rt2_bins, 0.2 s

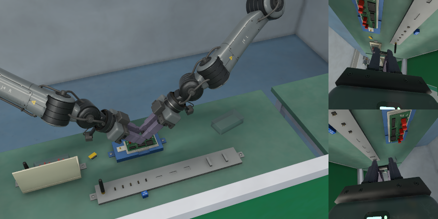R 279 -16 136, 0 71 -71, -100 0 0, 31. L 282 9 148, 0 -71 -71, 100 0 0, 22. Base. Camera 999 -158 969, -68 22 -70, 31 95 -1

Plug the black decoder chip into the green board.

0 128 122 134 128 128 128 170 128 128 128 128 128 128 223 128 128 128
